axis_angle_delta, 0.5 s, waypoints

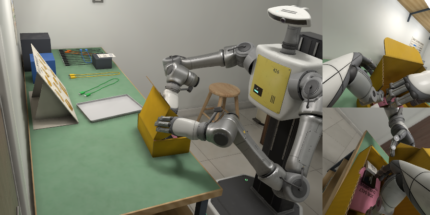R 618 -29 864, 34 -9 -94, 29 96 1, 86, tips 10 0 134, 25 103 136, 7 101 135, -12 102 131. L 651 88 935, 8 -86 -50, -95 9 -31, 51, tips 14 -23 133, 26 -90 135, 7 -91 135, -11 -87 131. Base. Camera 1099 1002 1510, -37 -82 -44, -92 38 7

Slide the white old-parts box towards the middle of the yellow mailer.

right position: -0.3 1.9 -0.8; rotation: 0.14 0.34 -0.93 21.9; gripper: 8.2; thumb: 0.1 0.2 0.0; index: 0.0 -0.1 0.0; middle: 0.0 -0.2 0.0; ring: 0.0 -0.3 0.0
left position: 0.0 0.0 -0.1; rotation: 0.73 0.10 -0.67 0.2; gripper: 3.7; thumb: -0.5 -1.2 -0.1; index: -0.2 1.3 -0.2; middle: -0.1 0.8 -0.2; ring: 0.0 0.2 0.0
base: 0.0 0.0 0.0
